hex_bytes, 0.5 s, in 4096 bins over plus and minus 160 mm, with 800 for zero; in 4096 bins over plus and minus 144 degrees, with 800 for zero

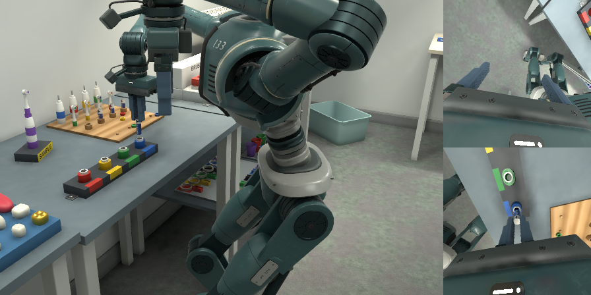R -234 461 1262, 0 100 0, -90 -1 44, 13. L -92 243 767, 0 100 0, -8 0 100, 110. Base. Camera 1381, 1 40 92, 100 -1 0

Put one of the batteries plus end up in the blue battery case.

80C7F2851800800800E9B800800800800800800000800800800
